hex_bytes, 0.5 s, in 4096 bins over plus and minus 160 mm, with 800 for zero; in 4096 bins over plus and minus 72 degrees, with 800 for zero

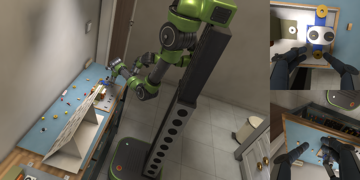R 166 879 1312, -33 94 9, 15 14 -98, 29, tips 0 -24 145, 12 22 146, -12 22 147. L 24 940 1211, -9 100 3, 26 0 97, 40, tips 0 29 145, 12 -28 146, -12 -28 147. Base. Camera 1021, 13 62 77, 98 -21 0

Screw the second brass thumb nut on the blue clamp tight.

8047FB801800800800C5380080080080080080080080080071A6DE7E480373F7FFC28800800800800800800800800800800800800
